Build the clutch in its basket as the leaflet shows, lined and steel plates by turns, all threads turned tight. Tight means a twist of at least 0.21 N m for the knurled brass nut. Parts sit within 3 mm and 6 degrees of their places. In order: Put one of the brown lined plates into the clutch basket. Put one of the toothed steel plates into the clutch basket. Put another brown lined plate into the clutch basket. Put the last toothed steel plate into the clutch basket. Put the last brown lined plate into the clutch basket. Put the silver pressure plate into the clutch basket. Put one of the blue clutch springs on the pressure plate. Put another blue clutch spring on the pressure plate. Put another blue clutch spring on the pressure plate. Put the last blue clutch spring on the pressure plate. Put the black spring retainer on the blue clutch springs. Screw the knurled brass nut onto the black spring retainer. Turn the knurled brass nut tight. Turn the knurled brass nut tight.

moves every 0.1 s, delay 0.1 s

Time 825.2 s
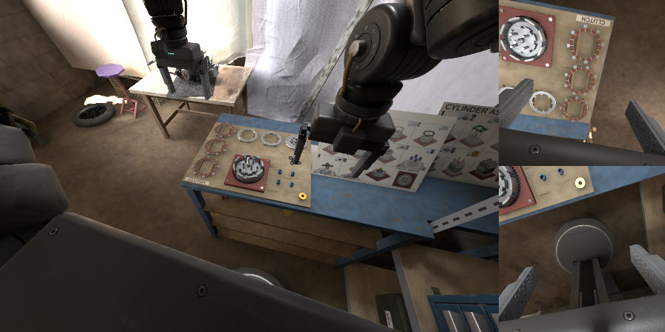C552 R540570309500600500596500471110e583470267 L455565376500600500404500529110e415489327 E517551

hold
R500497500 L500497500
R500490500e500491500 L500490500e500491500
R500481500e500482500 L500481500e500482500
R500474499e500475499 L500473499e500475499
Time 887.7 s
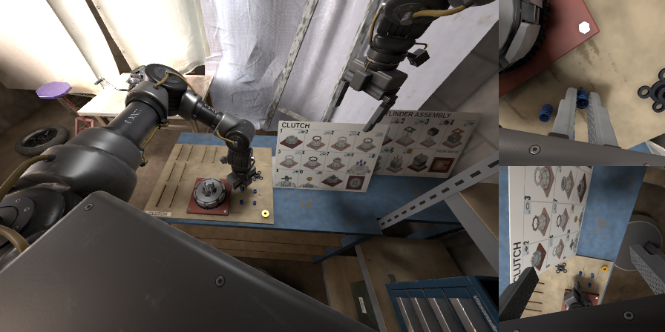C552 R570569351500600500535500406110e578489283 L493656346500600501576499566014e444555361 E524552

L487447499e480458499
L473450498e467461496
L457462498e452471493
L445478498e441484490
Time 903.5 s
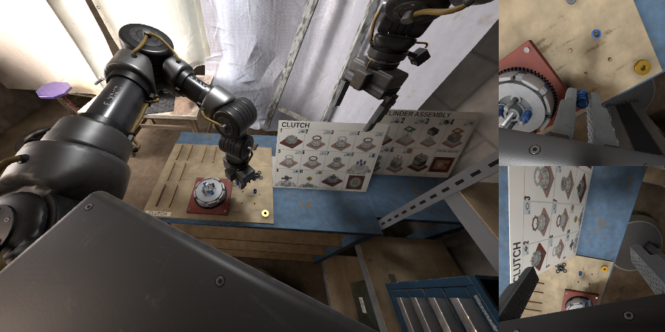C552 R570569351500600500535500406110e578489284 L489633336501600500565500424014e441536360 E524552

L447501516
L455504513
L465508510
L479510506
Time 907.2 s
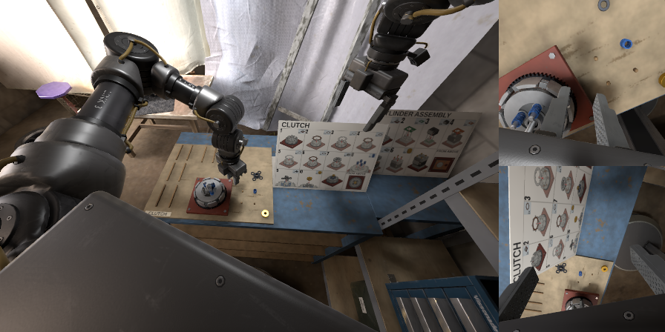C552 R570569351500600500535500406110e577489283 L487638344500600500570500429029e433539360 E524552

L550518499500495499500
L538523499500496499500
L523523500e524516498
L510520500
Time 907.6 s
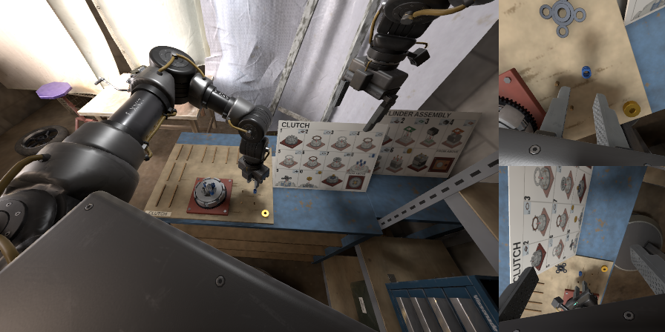C552 R570569351500600500535500406110e577489284 L505646344500600499575500433029e453546360 E524552

L503512501
L500505500
hold
hold
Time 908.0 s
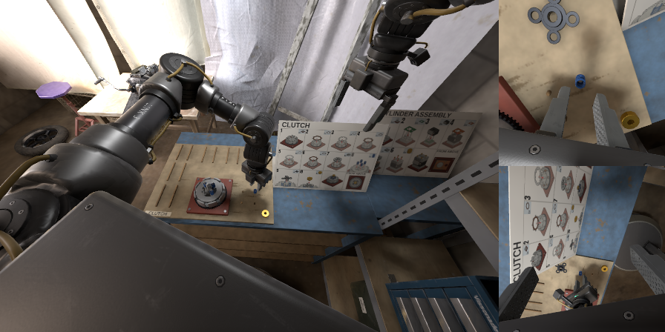C552 R571569351500600500535500406110e578489283 L507650344500600500575500434029e457549360 E524552

hold
L500508502
L499515503
L499523502
L500524502
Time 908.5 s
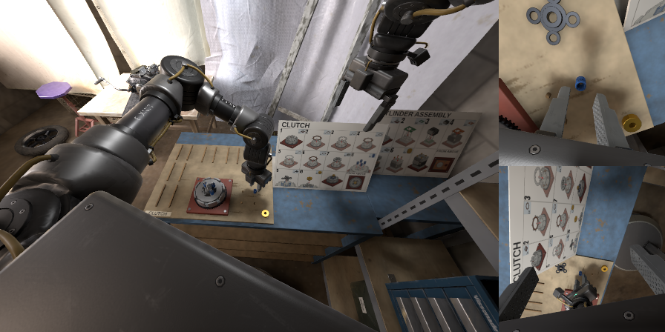C552 R570569351500600500535500406110e578489284 L507653344500600500575500433029e457551360 E524552

L500521501
L500516501
L500509500
hold
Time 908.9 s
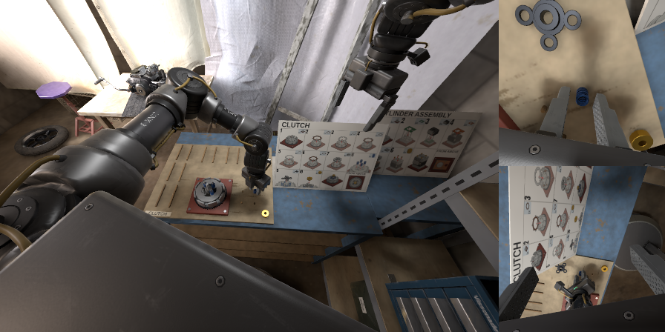C552 R570569351500600500535500406110e578489283 L507661345500600500575500433029e458558359 E524552

hold
L500499499500500500471
hold
hold
L500500500
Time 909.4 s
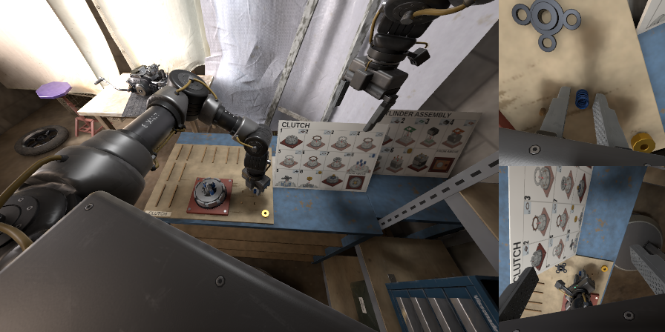C552 R570569351500600500535500406110e578489284 L507661345500600500575500433022e458558359 E524552

hold
hold
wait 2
L500491500
L500480500
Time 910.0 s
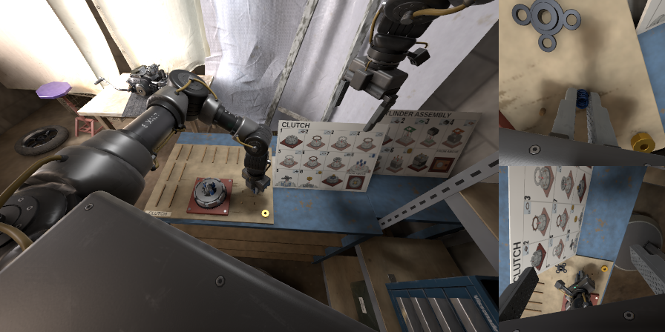C552 R570569351500600500535500406110e578489284 L507661345500600500575500433014e458558359 E524552

L500467500
L498460499
L492453498500501500500e488462501
L483451497500502501500
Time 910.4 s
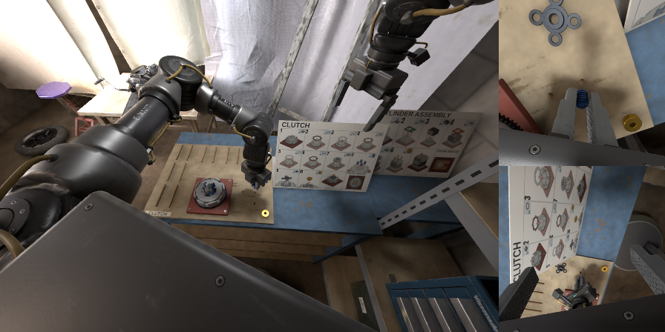C552 R570569351500600500535500406110e578489284 L506649345500600500575500433014e456551360 E524552

L468458495500503501500
L456470493500504500500
L447485491500504500500
L443494491500504500500
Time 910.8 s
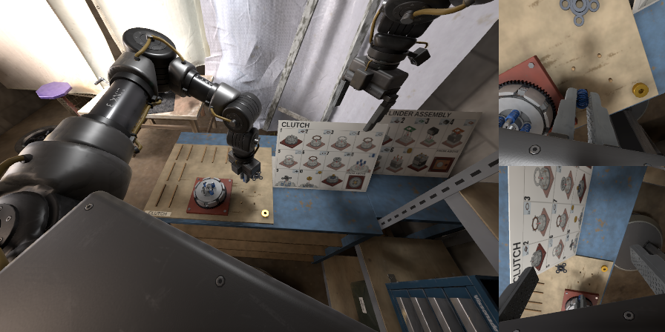C552 R570569351500600500535500406110e577489284 L496635343500600501572500431014e444538360 E524552

L441499490499504501500
L443500490499504501500e444500491
L445500490500504501500e445500488
L448500491500504500500e445501484
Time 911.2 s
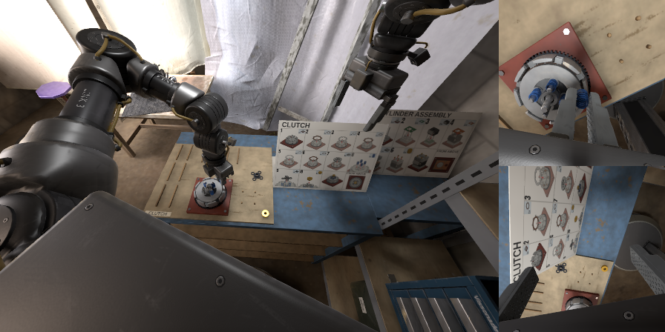C552 R571569351500600500535500406110e578489283 L471633339500600500568500427014e423537358 E524552

L456504493
L466508495
L480511497
L491511498
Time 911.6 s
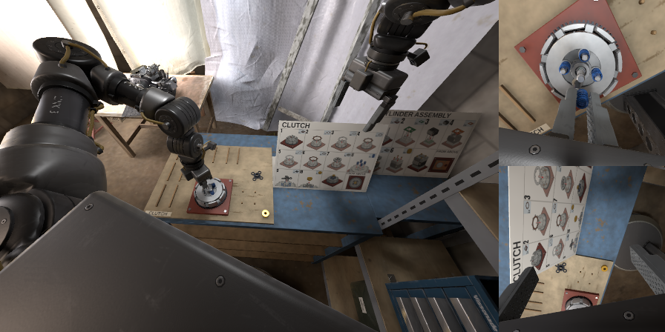C552 R571569351500600500535500406110e578489284 L456635337501600500566500425014e405539352 E524552

L498507499
hold
hold
hold
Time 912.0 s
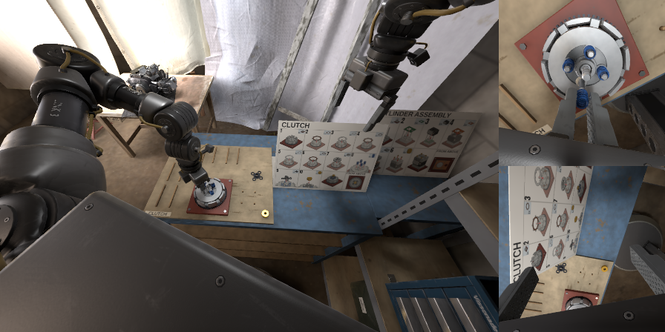C552 R570569351500600500535500406110e578489283 L454638336500600500566500425014e402542351 E524552

L500501500
L501503501
L501507500
L501511500
